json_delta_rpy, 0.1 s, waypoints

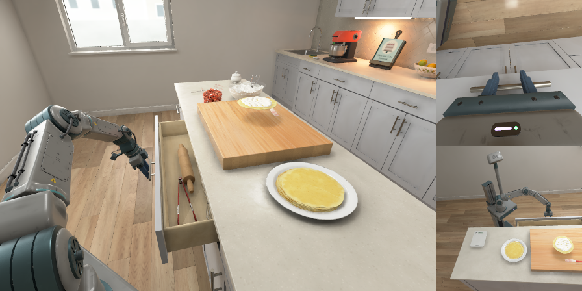R 600 390 776, 26 -25 -93, 71 71 1, 46. Camera 40 -340 1422, 74 45 -50, 52 -86 0

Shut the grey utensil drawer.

{"arm": {"position": {"x": 25.2, "y": -25.1, "z": 0.7}, "rotation": {"roll": 1.0, "pitch": 0.8, "yaw": 0.0}}}
